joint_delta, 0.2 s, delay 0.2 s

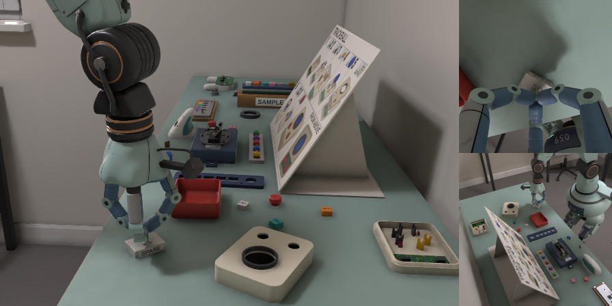R joints 22 4 133 14 30 125, 305 -119 28, 7 3 -100, -93 -35 -7, 4, tips 0 -10 133, 9 6 133, -9 5 133. Torso joints 152. Base. Camera 271 -725 375, 24 91 -35, 97 -24 2

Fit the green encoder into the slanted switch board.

R471462475448565539496t500507495i490493491m510493491 B500500500
